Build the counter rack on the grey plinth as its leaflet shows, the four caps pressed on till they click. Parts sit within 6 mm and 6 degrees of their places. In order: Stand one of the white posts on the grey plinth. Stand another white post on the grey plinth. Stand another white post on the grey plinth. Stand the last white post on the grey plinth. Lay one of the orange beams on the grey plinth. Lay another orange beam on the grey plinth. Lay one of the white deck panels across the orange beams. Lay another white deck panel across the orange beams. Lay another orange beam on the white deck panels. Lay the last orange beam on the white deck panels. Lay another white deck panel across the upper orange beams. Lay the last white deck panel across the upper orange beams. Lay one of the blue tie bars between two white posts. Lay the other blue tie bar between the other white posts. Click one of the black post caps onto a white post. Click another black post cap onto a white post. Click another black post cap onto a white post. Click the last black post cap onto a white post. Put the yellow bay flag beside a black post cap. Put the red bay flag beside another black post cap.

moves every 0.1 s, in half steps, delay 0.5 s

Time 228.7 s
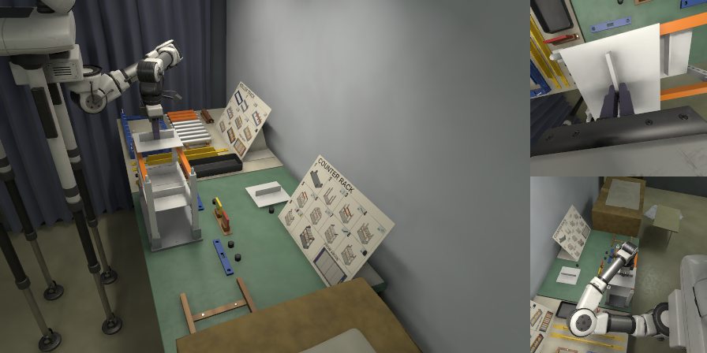C533 R414649536502600500540499408005e410598626

R500510500
R498510501
R498510501
R500512500
R500512500
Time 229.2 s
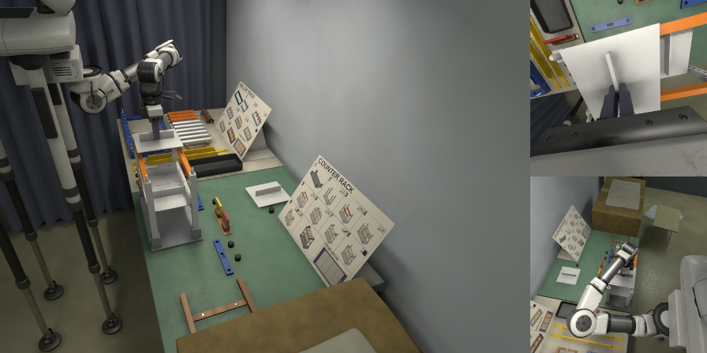C533 R414649536502600500540499408005e410598627

R500512500
R500510500
R500510500
R500510500
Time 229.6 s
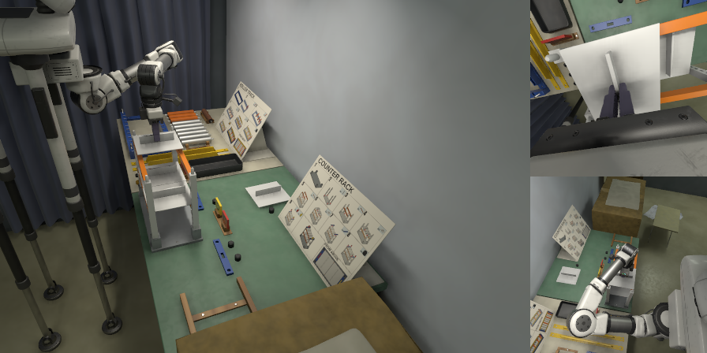C533 R414651536502600500540499408005e410599627

R500512500
hold
R500498500500500500500
hold
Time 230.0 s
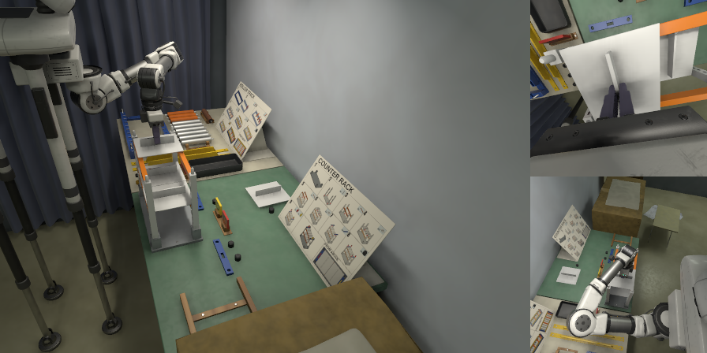C533 R414654536502600500540499408005e410600627

hold
hold
hold
hold
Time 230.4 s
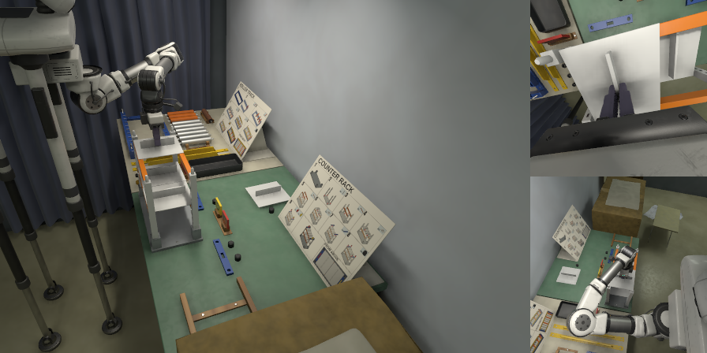C533 R414655536501600500540499408005e410601627

R500500500500500500514
hold
hold
hold
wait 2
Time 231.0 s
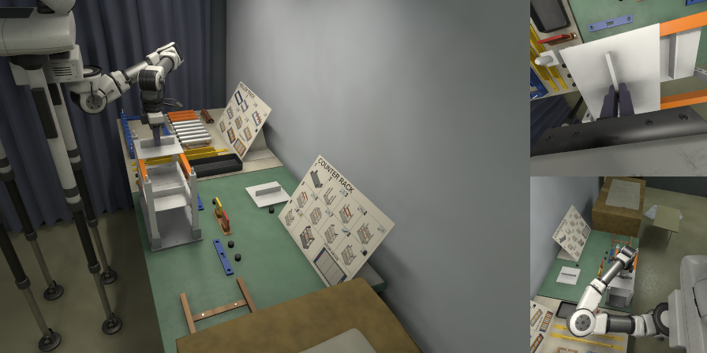C533 R414655536501600500540499408005e410601627

R503466500
R512434504499500498500
R548428513501500494500
R585448521503500493508
R612472527504500492500e503504500
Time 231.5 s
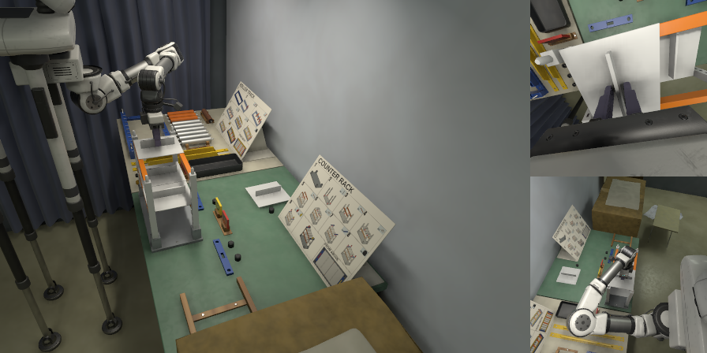C533 R414655536501600500540499408019e410600627

R619492527504500492500
R616516526503500491500
R610536525503498491500
R605556524503498491500
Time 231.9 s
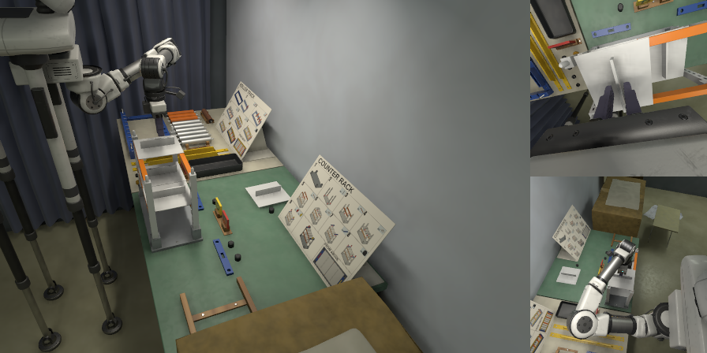C533 R420644538504600500540499408019e408597627

R601568522503500491500
R596576523503500491500
R594576522503500491500
R593578521503500491500e524546486
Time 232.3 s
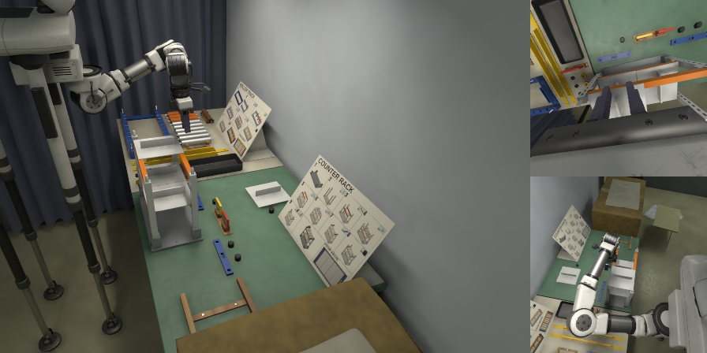C533 R446645544509600503540499408027e410599627

R593578521503500491500
R593580521503500491500
R593578521503500491500
R591578519503500491500
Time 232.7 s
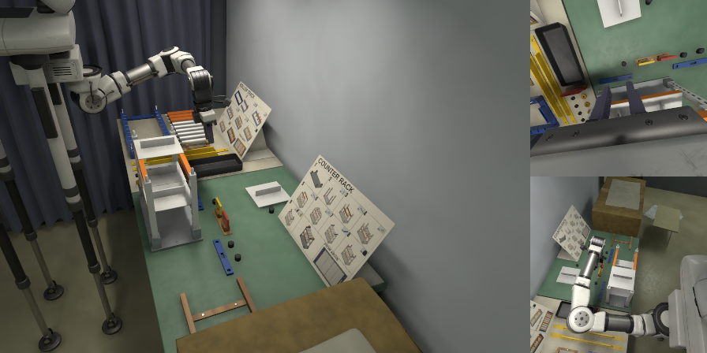C533 R465658549514599505541499409027e414606625

R593578521504498492500
R593580521504498492500
R594580520503500491500
R594578520503500491500
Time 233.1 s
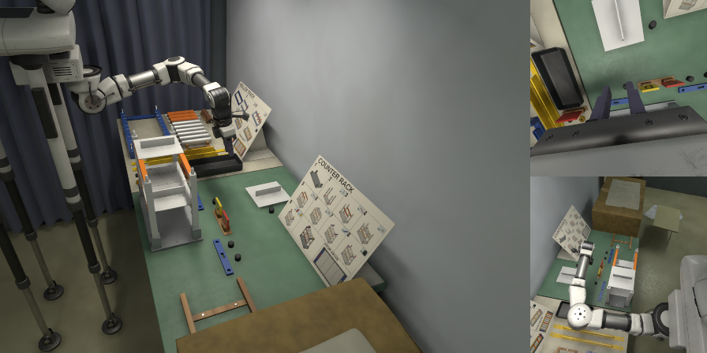C533 R481672553519598507541499409027e417613623

R591578519503500491500
R580580517503500491500
R566578515
R543566509501500494500
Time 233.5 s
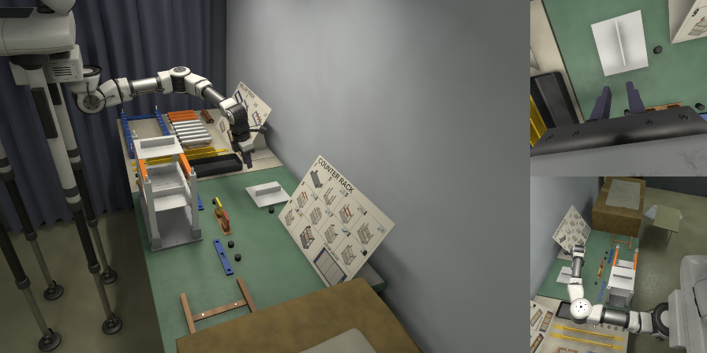C533 R500687557523597510542499409027e422622616

R521548502
R504528499
hold
hold
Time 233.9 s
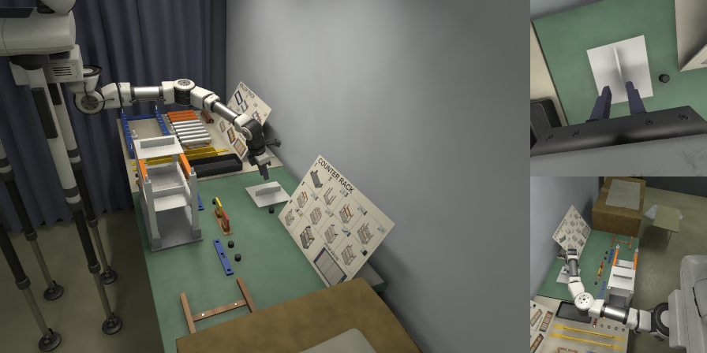C533 R517702561528595512542499409027e427632607

hold
hold
R502526499
R500550497503500500500
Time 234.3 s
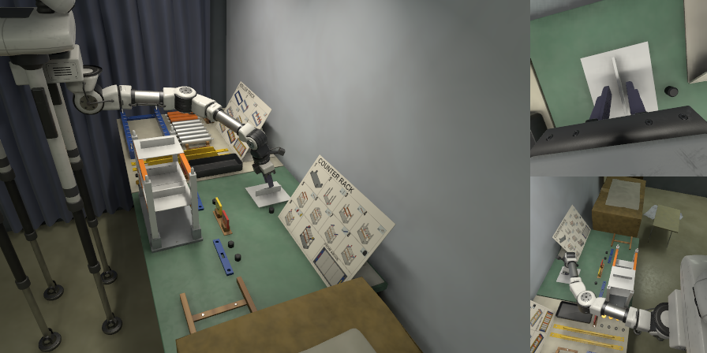C533 R521710562529595512542499409027e428638602

R499560498
R502544499
R500524503
hold
R500500500
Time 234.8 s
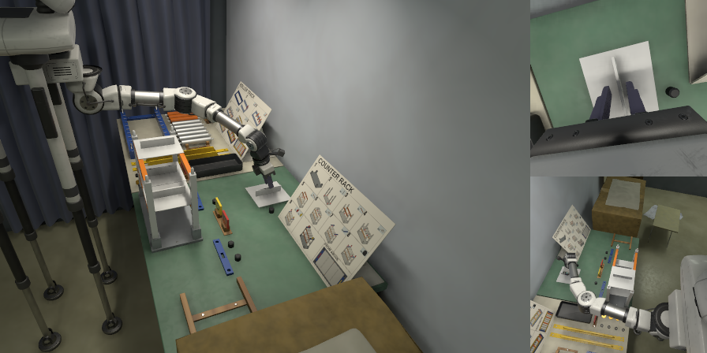C533 R521715562529595513542499409027e428640600

R502500499500500500473
hold
R499500498
hold
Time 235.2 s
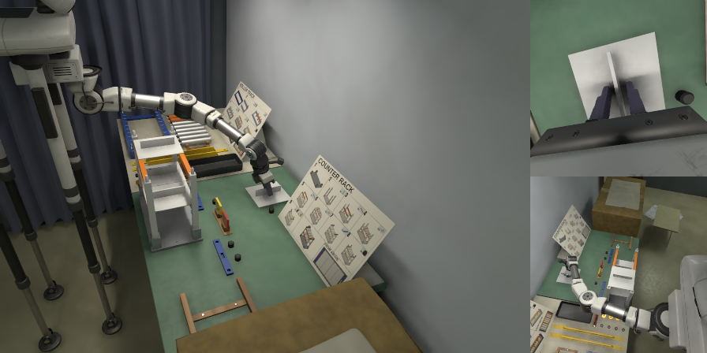C533 R521721562529595513542500409027e428644599

hold
hold
hold
hold
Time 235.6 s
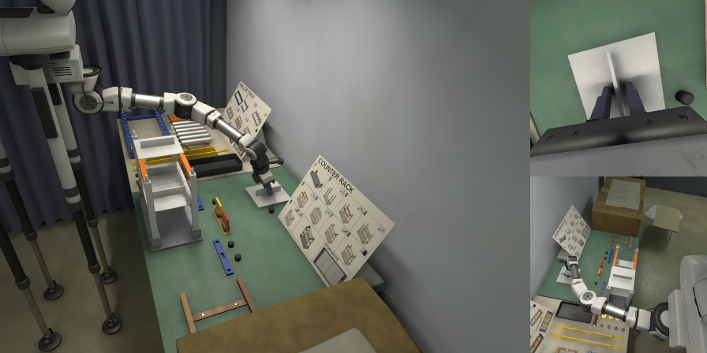C533 R521721562529595513542500409019e428644599

R496464498
R490430492
R472406481
R448408468
R434412458
R429414454
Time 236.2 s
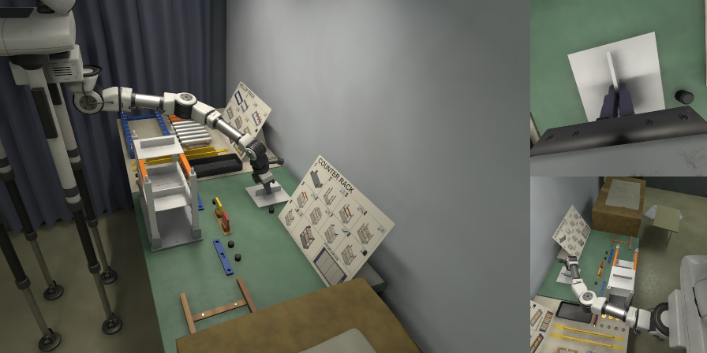C533 R521721562529595513542500409006e428644599

R429416454498500501500
R428416453
R427416455
R428416453
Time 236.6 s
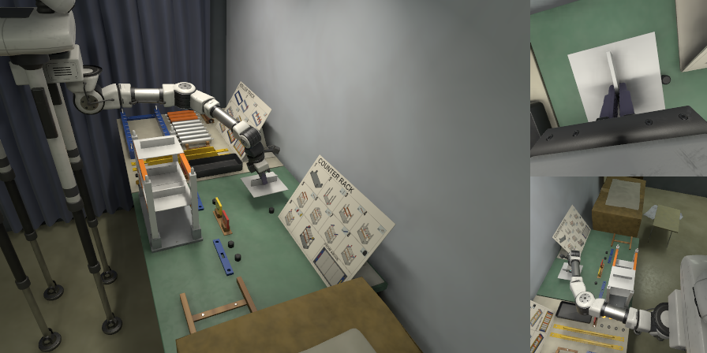C533 R514704557530595513542500409006e428634605

R429416454
R429416454
R429416454
R431416453500502500500
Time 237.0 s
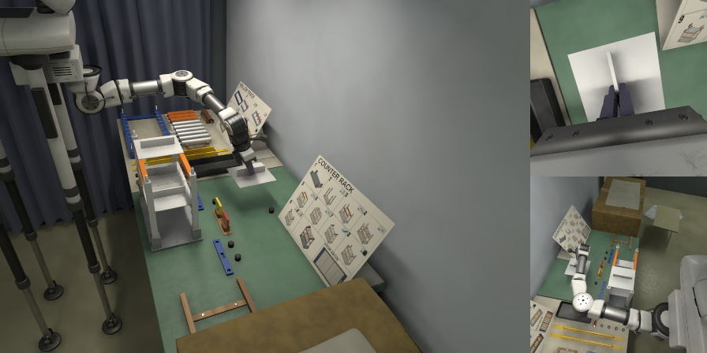C533 R498685547530595512542499409006e425621610

R430416452
R428416453
R428414453
R428416453e495460472
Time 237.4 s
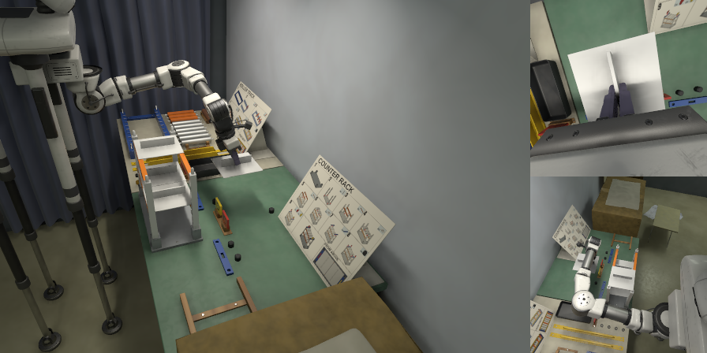C533 R485671539530595512542499409006e424614610

R426420449
R423428449
R417444444
R409464439500502500500
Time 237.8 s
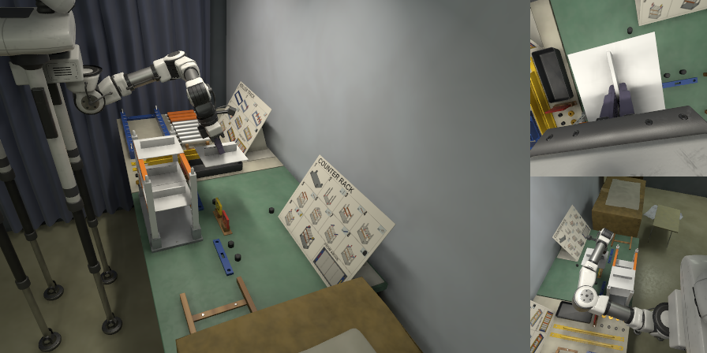C533 R471655530530595512541499409006e422604608

R405490437
R406512439
R415534445
R430546456501502502500
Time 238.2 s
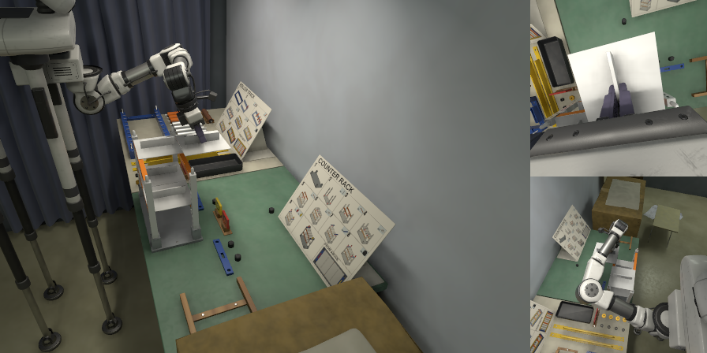C533 R456640520530595512541499409006e421595602

R456546472e513518469
R482540488
R496524498
hold
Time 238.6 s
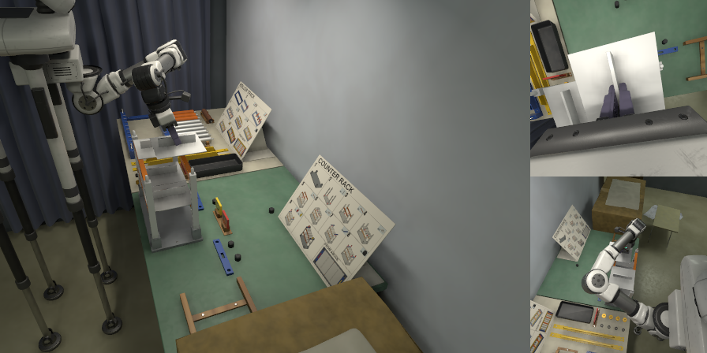C533 R435640506530595512540499408006e421590589

hold
hold
hold
hold
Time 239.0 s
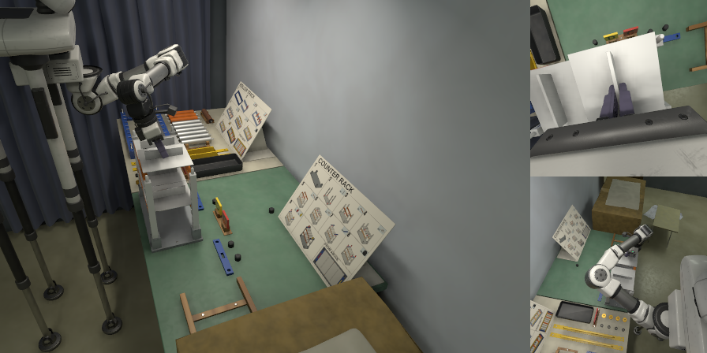C533 R430648502530595512539499408006e423593585

R500502500
R500508500
R500512500
R499512498
R499510498
R500510500
R500512500
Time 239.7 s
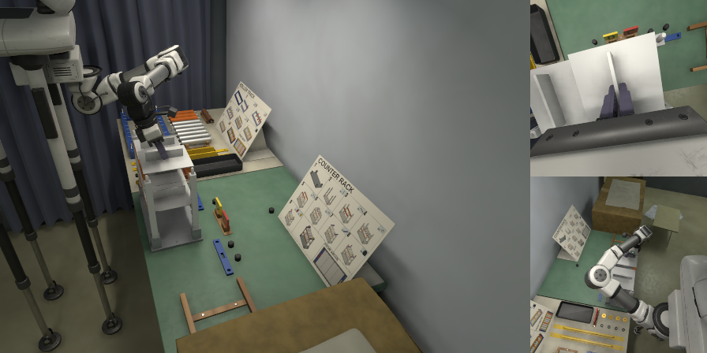C533 R430649502530595512539499408006e423593585

R498512501
R498512501
R500510500
R500510500
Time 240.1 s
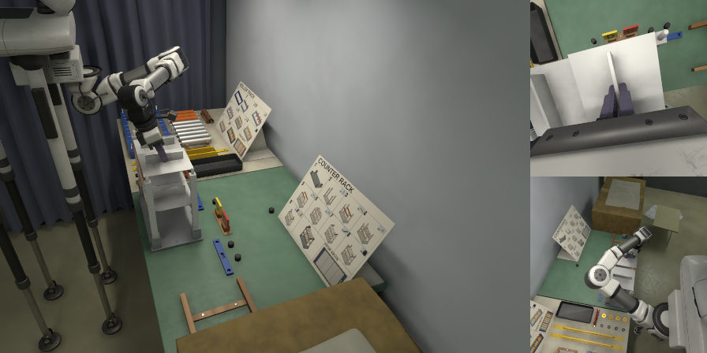C533 R430651502530595512539499408006e424594585

R499510498
R500512500
R500512500
hold
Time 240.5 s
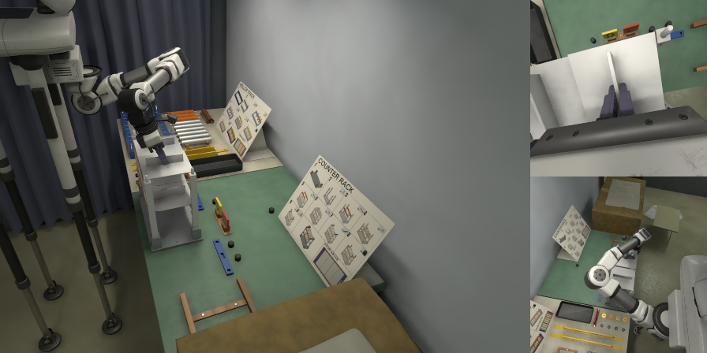C533 R430654502530595512539499408006e424595585

R500498500
hold
hold
hold
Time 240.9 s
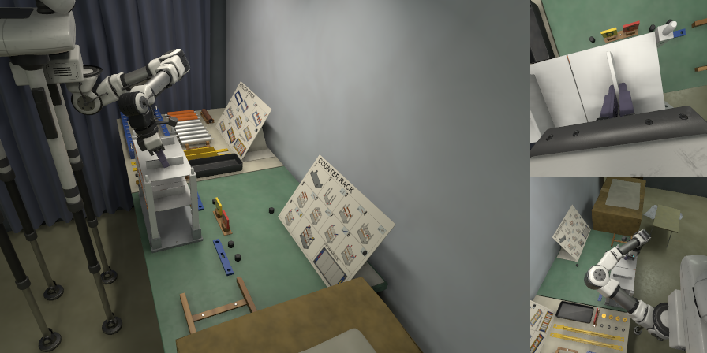C533 R430656502530595512539499408006e424596585

hold
hold
R500500500500500500514
hold
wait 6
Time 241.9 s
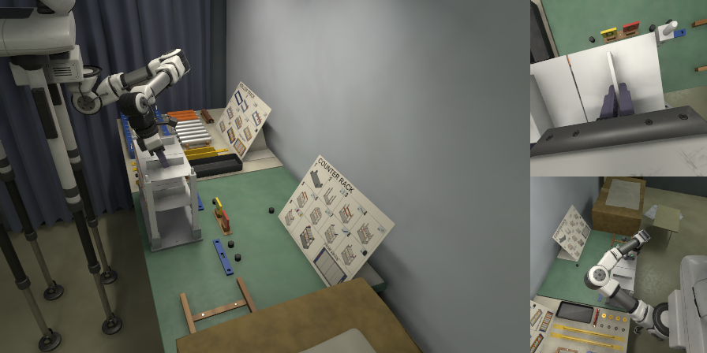C533 R430656502530595512539499408006e424596585

R502466503
R507436510498504501500
R526438531498516504500
R546468556497530507540
R561490574497536507540
